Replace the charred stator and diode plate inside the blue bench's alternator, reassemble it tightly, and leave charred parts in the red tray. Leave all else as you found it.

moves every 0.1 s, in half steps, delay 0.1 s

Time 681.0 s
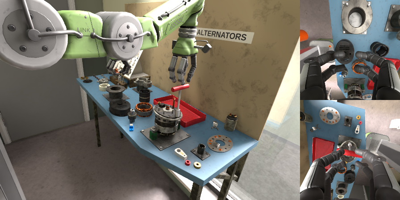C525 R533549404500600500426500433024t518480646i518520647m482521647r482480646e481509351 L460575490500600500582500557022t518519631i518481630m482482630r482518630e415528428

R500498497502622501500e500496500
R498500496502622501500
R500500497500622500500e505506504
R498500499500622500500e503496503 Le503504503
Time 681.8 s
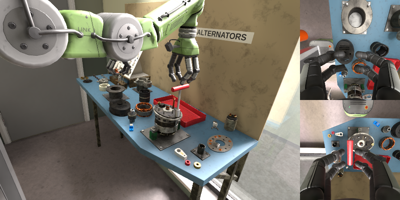C525 R533549404500600500448500586024t518480646i518520647m482521647r482480646e481509351 L460575490500600500582500557022t518519631i518481630m482482630r482518630e415528428

R498498499500622500500e502500501
R498500499500624500500e500500500
R500500497500620500500
R500498497500602500500e504502501
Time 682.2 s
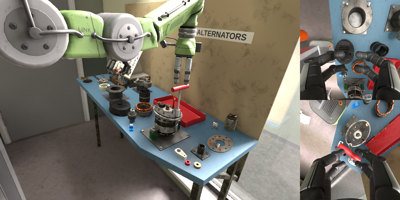C525 R533550404500600500533500594024t518480646i518520647m482521647r482480646e481509351 L460575490500600500582500557022t518519631i518481630m482482630r482518630e415528428

R498498499503578500500
R497498497501544498500
R498500496500516500500
hold
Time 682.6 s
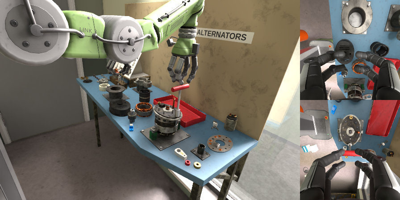C525 R533550404500600500579500561024t518480646i518520647m482521647r482480646e481510351 L460575490500600500582500557022t518519631i518481630m482482630r482518630e415528428

hold
R500516497500502500500
R500530497
R497538497500494500500
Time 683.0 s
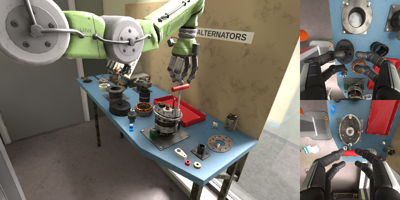C525 R533551404500600500580500560024t518480646i518520647m482521647r482480646e481511351 L460575490500600500582500557022t518519631i518481630m482482630r482518630e415528428

R497534497503478500500e495514496 Le502502501
R497522497501442498500e497498495 Le502504501
R500506497500410500500
R498498499500390500500
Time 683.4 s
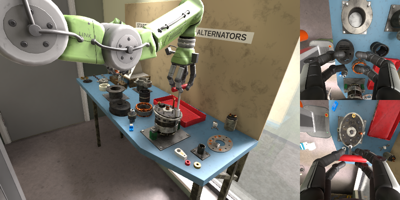C525 R533558404500600500567500574024t518480646i518520647m482521647r482480646e480514350 L460575490500600500582500557022t518519631i518481630m482482630r482518630e415528428

R500498497500386500500
R498500499500384500500
R498498499500384500500
R500498497501384498500
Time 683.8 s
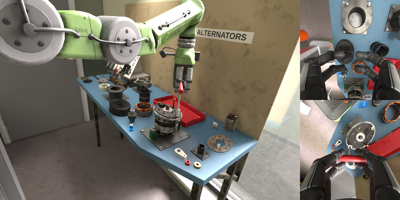C525 R533558404500600500494500600024t518480646i518520647m482521647r482480646e480510350 L460575490500600500582500557022t518519631i518481630m482482630r482518630e415528428

R498498496501384498500
R498500496500384500500
R498498499500384500500
R498498499500386500500
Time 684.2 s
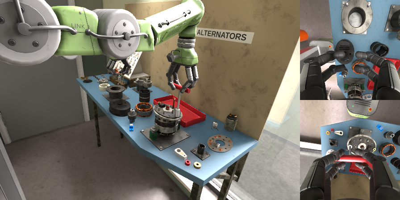C525 R533558404500600500422500562024t518480646i518520647m482521647r482480646e479507349 L460575490500600500582500557022t518519631i518481630m482482630r482518630e415528428

R498498499500384500500
R500500497500384500500e502496501
R500498497501384498500
R498498496501384498500e500502500
